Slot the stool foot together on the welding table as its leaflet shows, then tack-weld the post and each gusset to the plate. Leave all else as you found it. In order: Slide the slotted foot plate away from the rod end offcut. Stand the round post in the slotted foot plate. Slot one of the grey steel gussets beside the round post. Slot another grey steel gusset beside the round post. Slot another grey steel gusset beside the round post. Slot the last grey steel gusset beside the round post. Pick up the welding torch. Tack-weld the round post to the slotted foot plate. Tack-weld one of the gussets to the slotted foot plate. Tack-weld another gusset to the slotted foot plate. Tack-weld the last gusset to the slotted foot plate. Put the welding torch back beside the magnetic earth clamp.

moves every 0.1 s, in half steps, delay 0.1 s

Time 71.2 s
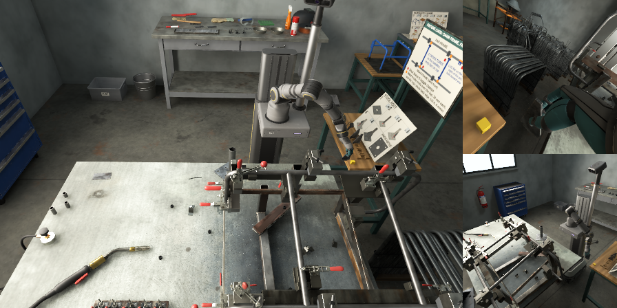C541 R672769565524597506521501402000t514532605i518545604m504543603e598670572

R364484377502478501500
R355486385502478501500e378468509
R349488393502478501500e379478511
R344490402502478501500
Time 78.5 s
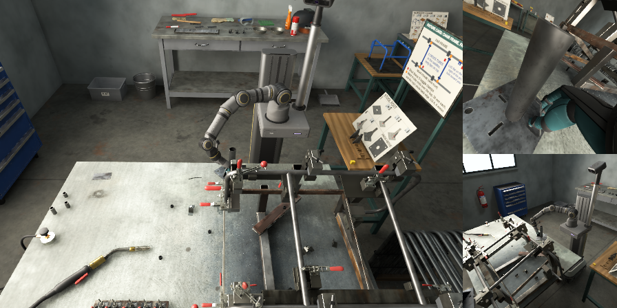C541 R498785543512596527581506442003t514530606i518546605m504544603e514699593

Rt500498499i500503500m500503500
Rt499491499i500509500m500510501
Rt499489499i500512501m500513502
Rt499491500i500509501
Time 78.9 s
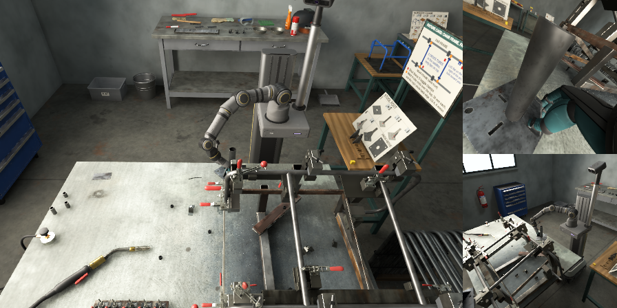C541 R498785543512596527581506442009t514528605i518550604m504548603e514699593

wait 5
Ri500501500
hold
hold
R502498501
R496482493
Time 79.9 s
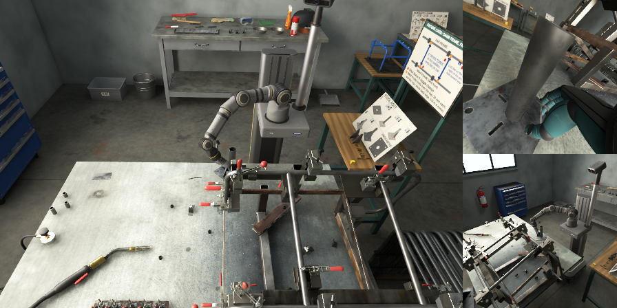C541 R498785543512596527581506442029t513518605i518560605m504559605e514699593

R485454481
R499430462500502500500
R535418442500504500500
R584426430500508500500
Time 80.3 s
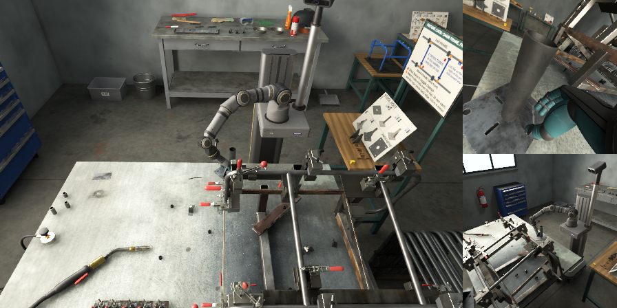C541 R497779540512596527581506442029t513518605i518560605m504559605e514697592

R625448427500510500500
R649468431500512500500
R660480434498512499500
R665484440498512499500
